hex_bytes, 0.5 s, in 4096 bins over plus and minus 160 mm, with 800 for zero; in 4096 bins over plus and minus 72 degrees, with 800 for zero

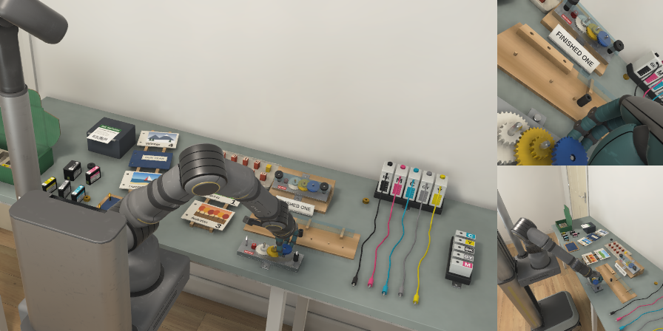R 173 1120 1261, 0 100 0, 55 0 83, 28, tips 13 18 104, 21 59 105, 5 59 106. Base. Camera 1166, 4 56 83, 100 -7 0

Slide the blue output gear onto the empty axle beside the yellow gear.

8077FE885800800800D43800800800800800800800800800800800800
